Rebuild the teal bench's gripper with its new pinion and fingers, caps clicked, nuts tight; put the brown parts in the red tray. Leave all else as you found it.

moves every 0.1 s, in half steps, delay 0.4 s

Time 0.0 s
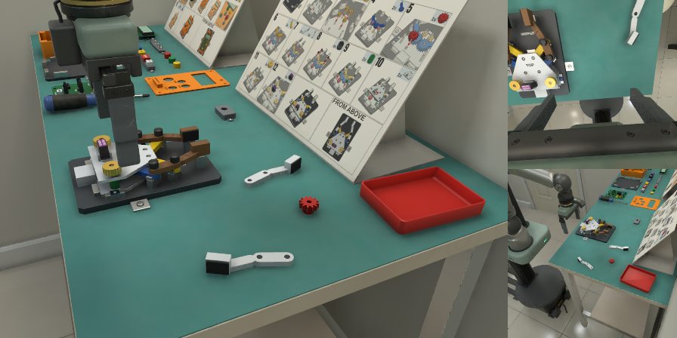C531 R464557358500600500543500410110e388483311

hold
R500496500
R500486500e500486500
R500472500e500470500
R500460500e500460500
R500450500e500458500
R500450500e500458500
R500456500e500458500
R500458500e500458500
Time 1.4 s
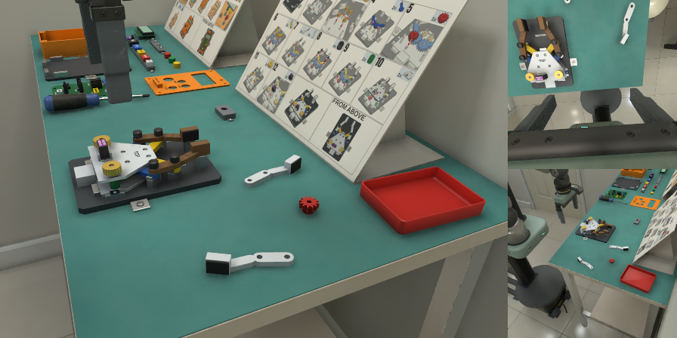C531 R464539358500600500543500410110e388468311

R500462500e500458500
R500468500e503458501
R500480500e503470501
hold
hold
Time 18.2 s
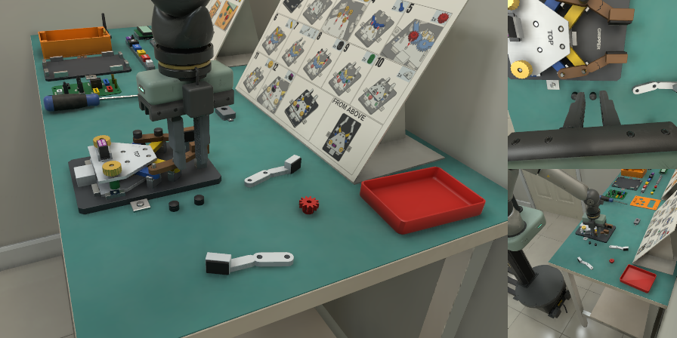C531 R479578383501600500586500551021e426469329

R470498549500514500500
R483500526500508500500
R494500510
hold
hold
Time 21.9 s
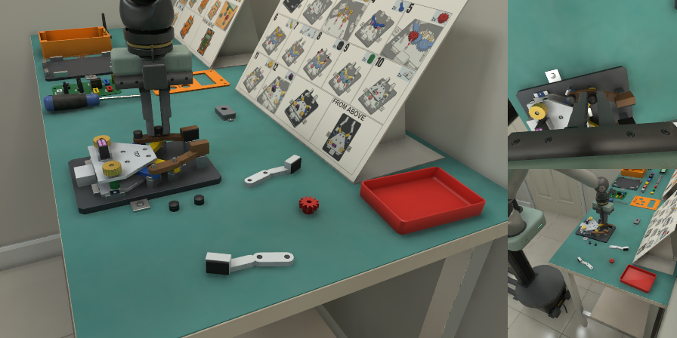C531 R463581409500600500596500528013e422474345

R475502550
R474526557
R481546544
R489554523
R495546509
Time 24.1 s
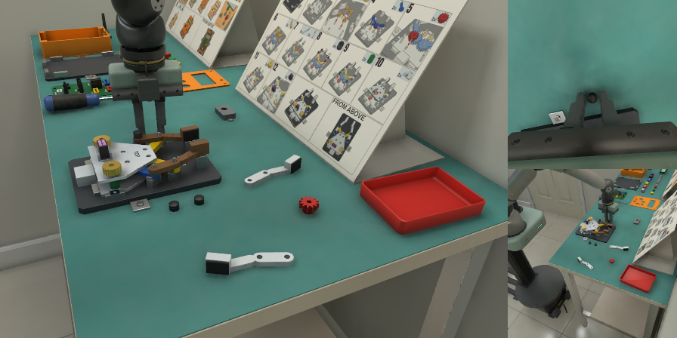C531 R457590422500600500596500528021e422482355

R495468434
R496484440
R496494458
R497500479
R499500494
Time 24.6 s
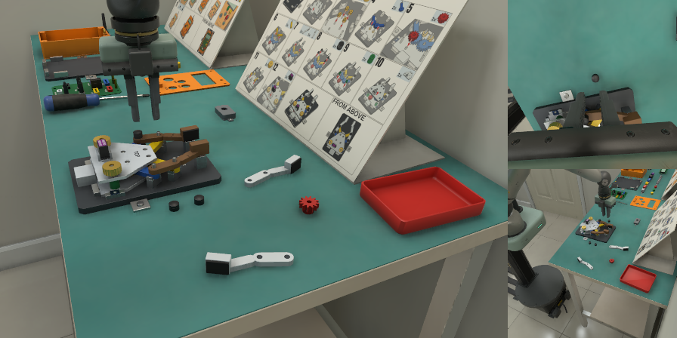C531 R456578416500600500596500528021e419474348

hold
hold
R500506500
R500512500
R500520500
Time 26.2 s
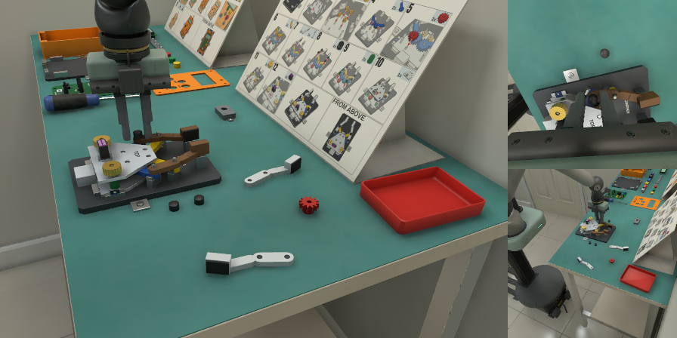C531 R455582406500600500596500528021e418471343

hold
R500500500500500504500
R500500500499500512500
R500500500495500513500
R500502500495500513500e513514509
R499500503497500512500
R498500501496500511500
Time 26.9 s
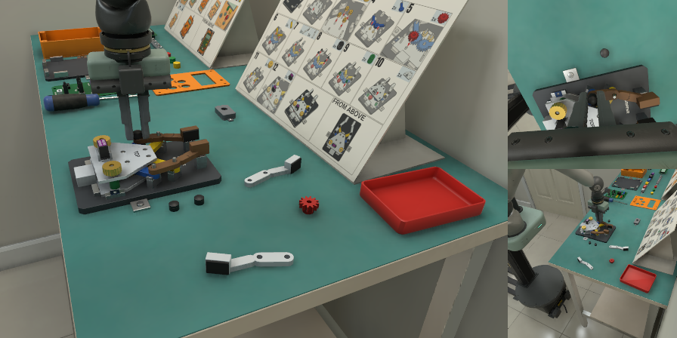C531 R456582406500600500596501528013e419471343

R500500500499500503500
R500500500503500492500
R500498500505500482500
R500496500506500480500
R500496500504500485500
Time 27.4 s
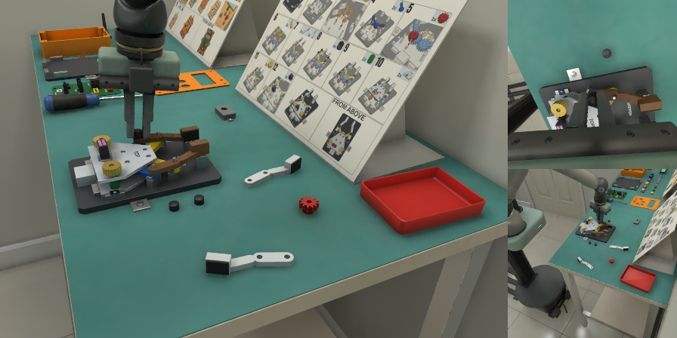C531 R456581407487599496595513528013e423474344

R500500500502500495500
R500500500
hold
hold
R500496500
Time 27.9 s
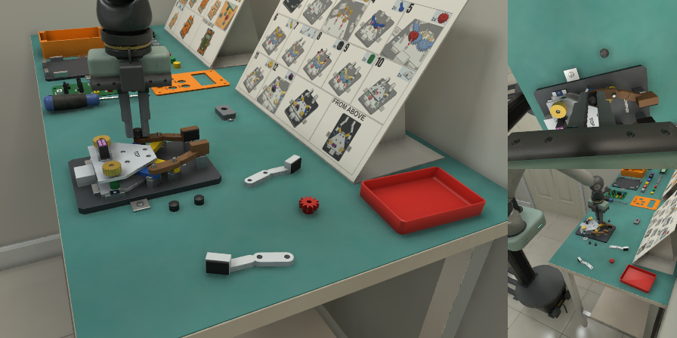C531 R456581406500600500596500528013e417470343

R499490503
R492482517
R483484535
R471504551
R468526559
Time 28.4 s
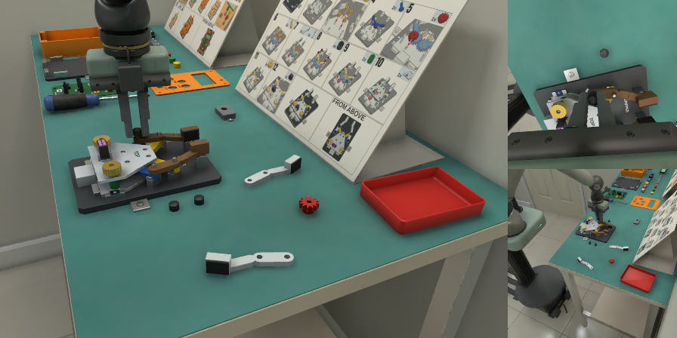C531 R456580406500600500596500528013e417470343

R477544549
R485554529
R494546512
R499534503
R500520500
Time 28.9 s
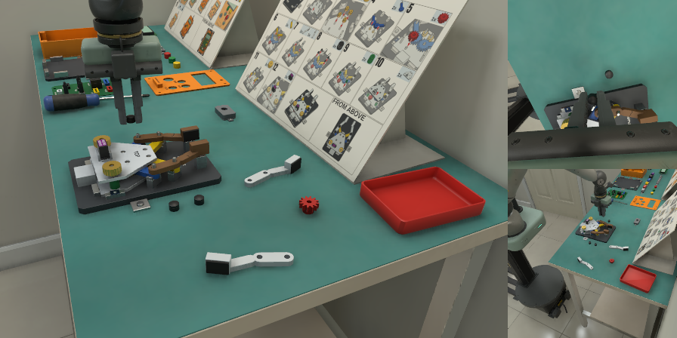C531 R450580417500600500596500528013e416473349

R500512500
hold
hold
R500500500500500500510
R500500500500500500508
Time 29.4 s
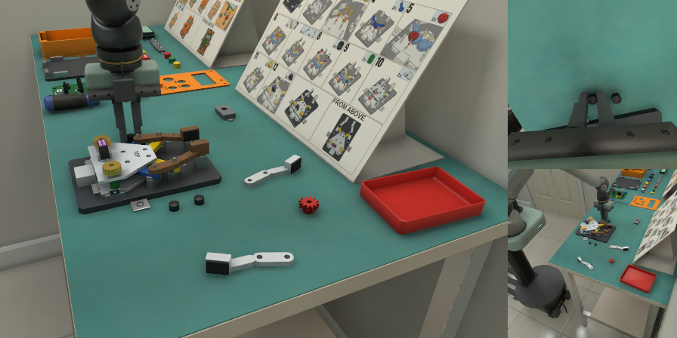C531 R448591421500600500596500528013e418478355

hold
hold
hold
R500496500
R500488500
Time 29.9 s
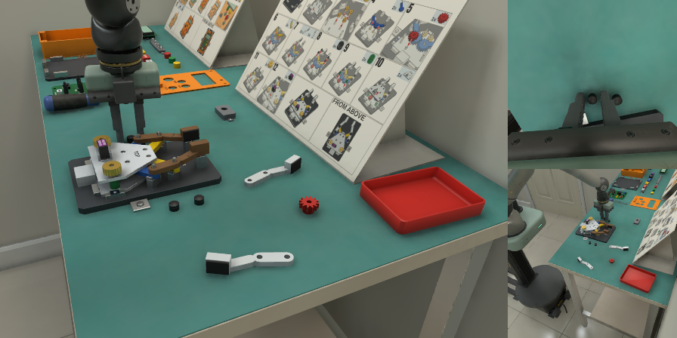C531 R448591421500600500596500528021e418479355

R502476499
R502466499501506497500
R506458495502522495500
R510454489505538491503
R518458483508558485500
R521466479512576483500
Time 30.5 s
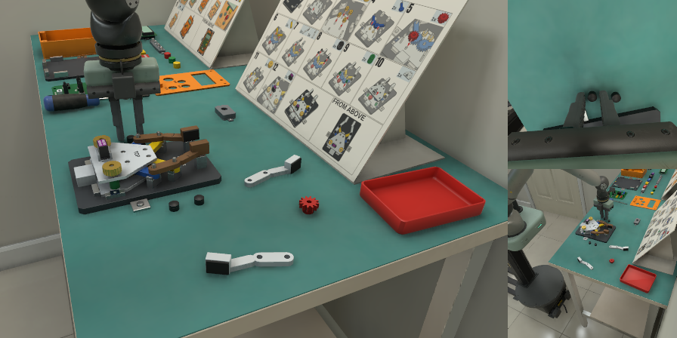C531 R449589421500600500596500528021e417477354

R523478478516584483500
R526488476518584483500
R526492476524584484500
R525494477528584485500
R525496477529578486500
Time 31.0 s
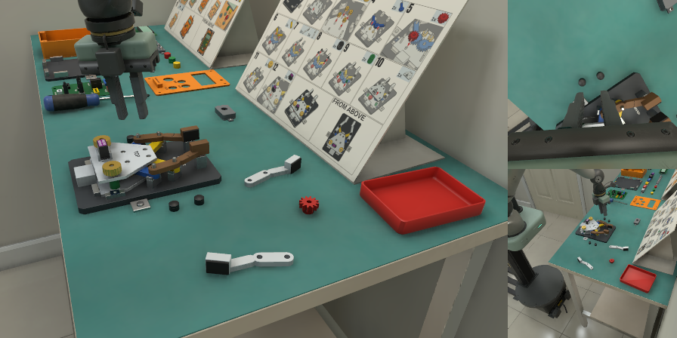C531 R452578417511599504598489484024e408469350

R522498481530572488500
R516498483523554492500
R511498490515534495500
R506498495507518497500
R501500497
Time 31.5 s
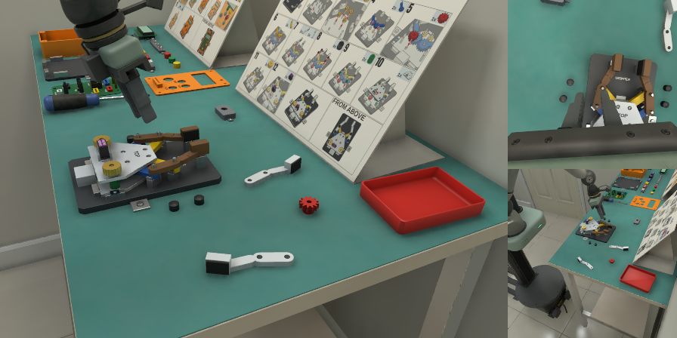C531 R459575411531594510555490417024e396464349

R498500501500500500500
hold
R500502500
R500510500
R500518500
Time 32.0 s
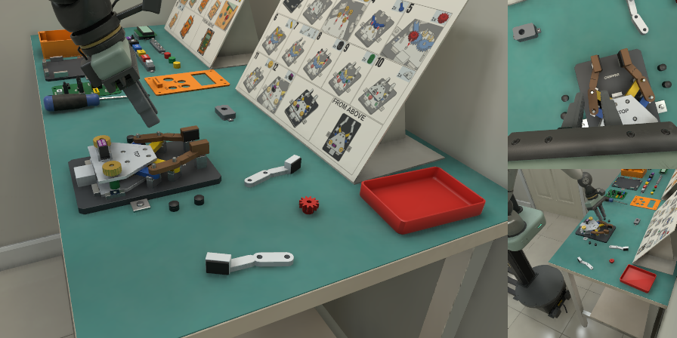C531 R462575408539591511528500404024e391464351

R500526500500498500500
R500530500
R500526500
R500518500
hold
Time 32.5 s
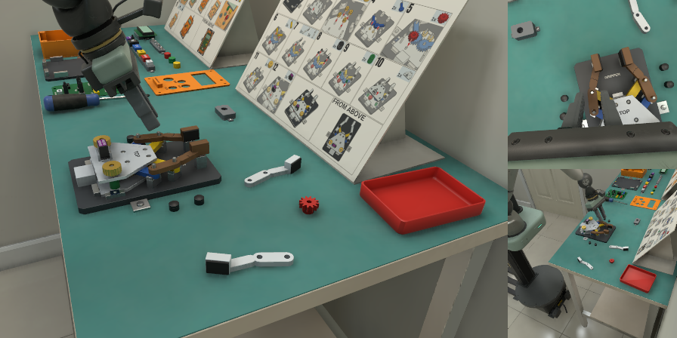C531 R462577408539591511528500404024e391465352

hold
R500500500500500500476
hold
hold
hold
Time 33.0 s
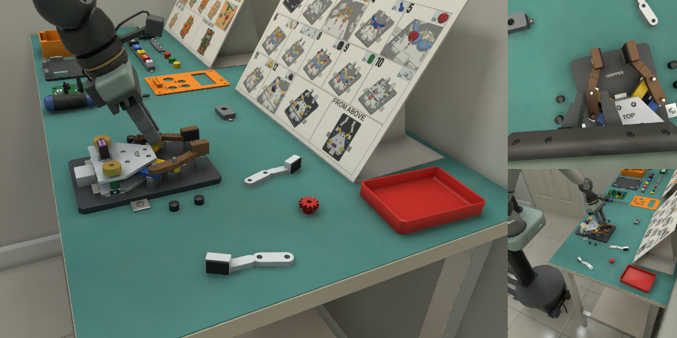C531 R462583408539591512529500404024e392467355

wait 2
R500496500
R500490500
R500482500
R500476500
R507470497
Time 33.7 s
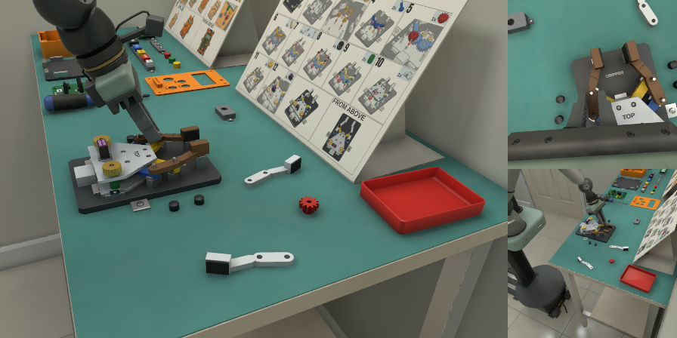C531 R462583408539591512529500404015e392467355

R517466490
R539474475500498500500
R563488459497494499500
R583498447497494499500
R592502441497494499500
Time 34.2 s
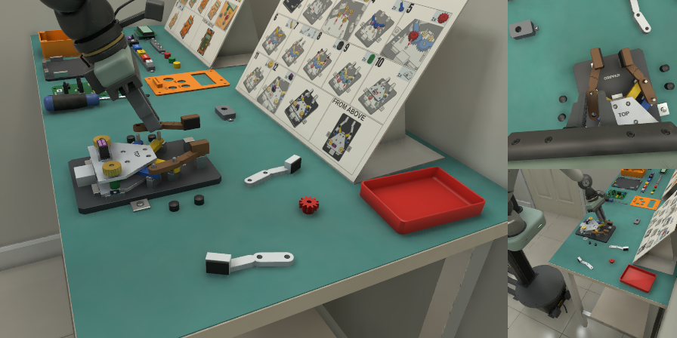C531 R463576408539591512529500404015e392465352

R594504438499492498500
R593506439499492498500
R595506439497494499500
R595506439496494497500
R595506439498492496500
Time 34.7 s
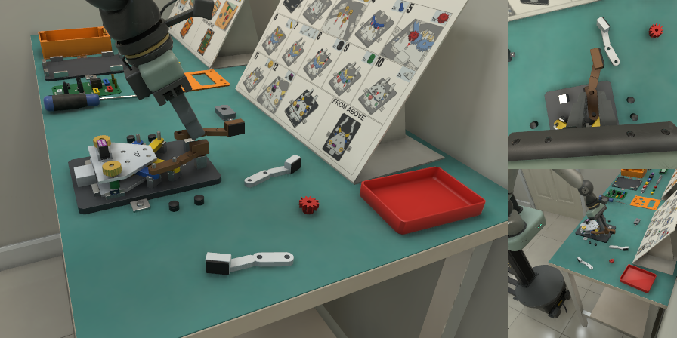C531 R483574395539591512534498406015e402464345

R593508440499492498500
R594510442497494499500
R594510447497494499500
R598510465497492499500
R603510484498492496500
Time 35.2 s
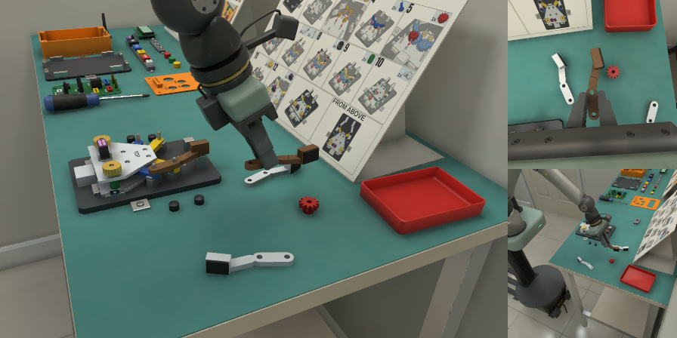C531 R509576378539591513540495409015e419468337

R605512506498494496500
R606510518496494497500
R605510526496494497500
R598510525498494496500
R572506517499496498500
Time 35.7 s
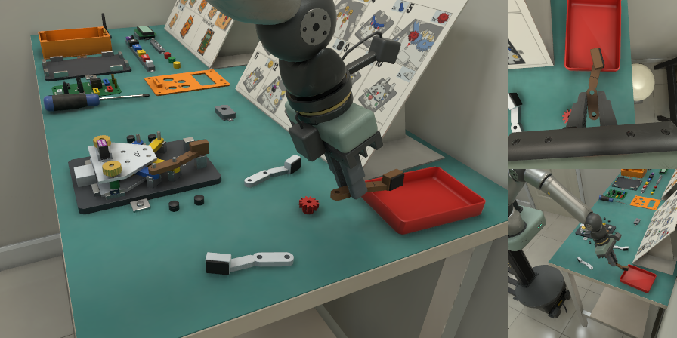C531 R536579368539591513546493412015e438480329

R545504512499496498500
R522500509
hold
hold
hold
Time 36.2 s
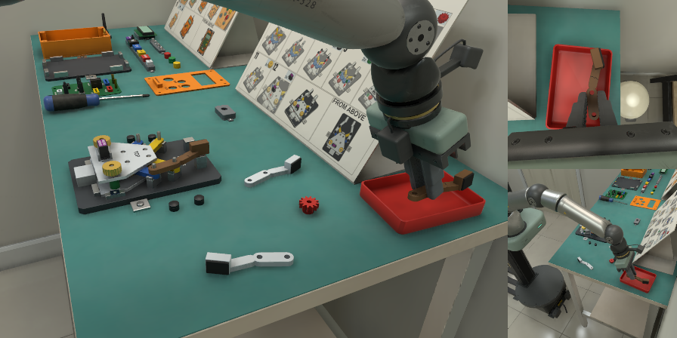C531 R560581373539591513551490414015e455505332

hold
R495502503505504502500
R490508502510508506500
R489518501512510507500
R492526502512510507500
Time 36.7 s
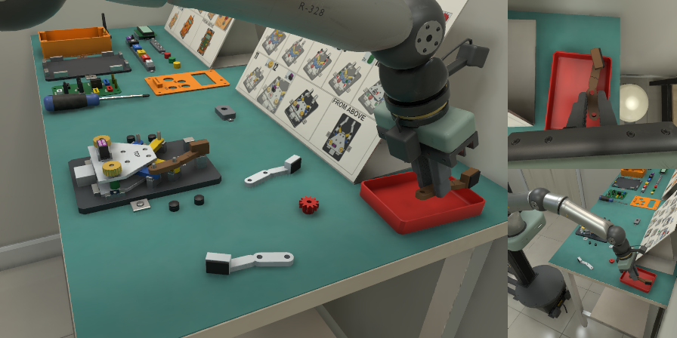C531 R562581374540591513551490415015e456509333

R494528501
R498528501
R501518502
R500508500
R500504500
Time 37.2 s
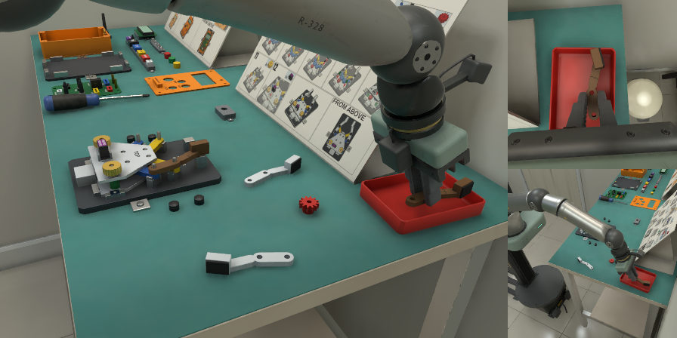C531 R560585374536591518545500411015e457509331

R500502500
hold
hold
R500500500500500500510
R500500500500500500508
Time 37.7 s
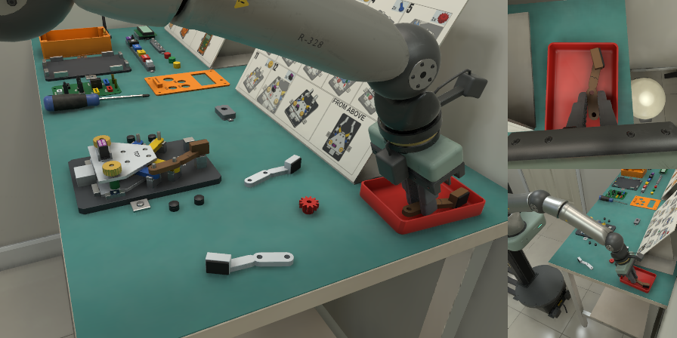C531 R560589374536591518545500411015e457511331

hold
hold
R500498500
R500492500
R499486498
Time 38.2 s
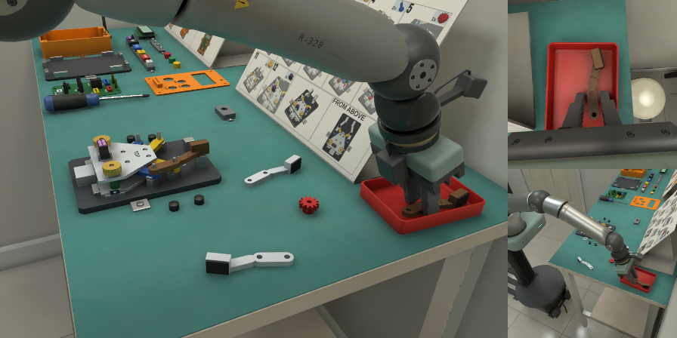C531 R560589374536591518545500411023e457511331

R492476497
R480470496497498504500
R455474493493494508500
R430486489490490511504
R412494491489488514500
R403500501488488517500
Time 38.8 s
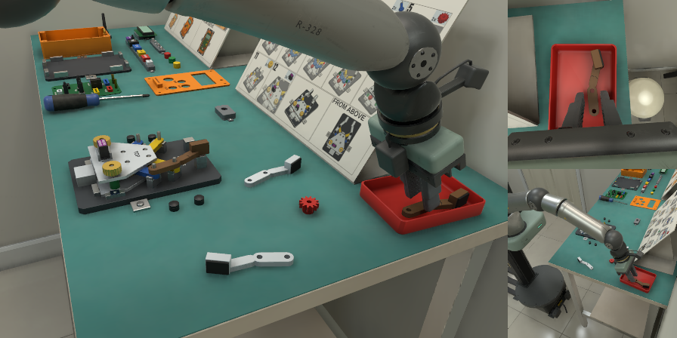C531 R558585374536591518545500411023e457508331

R402502522486488518500
R405502543487488519500
R408504554487486519500
R410504558487486519500
R414502556489488519500
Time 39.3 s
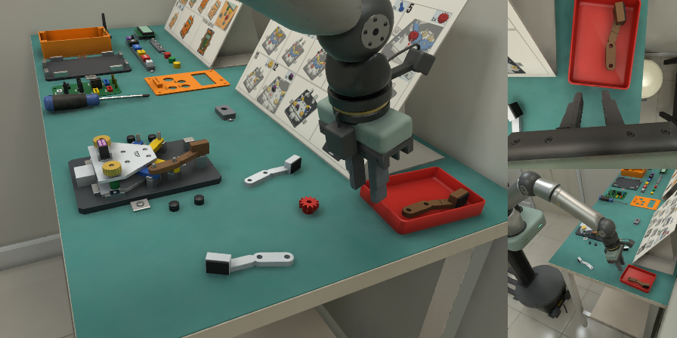C531 R537582373523596512554498416027e448493330

R421502553491488518500
R441502539493490512500
R461500525495494509500
R481500511
hold
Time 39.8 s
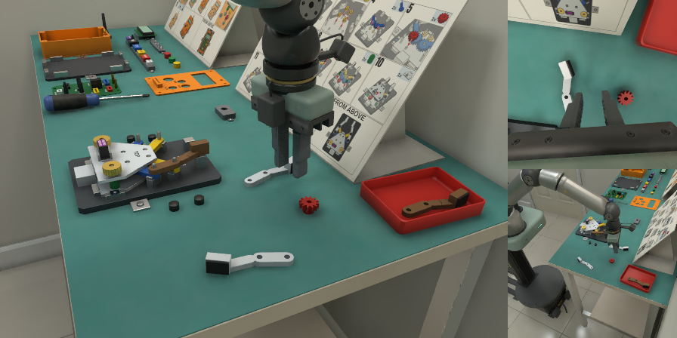C531 R513583388505600503564499423027e441488339

hold
hold
R498508501500498500500
R496518500
R496528500
R496532500500498500500
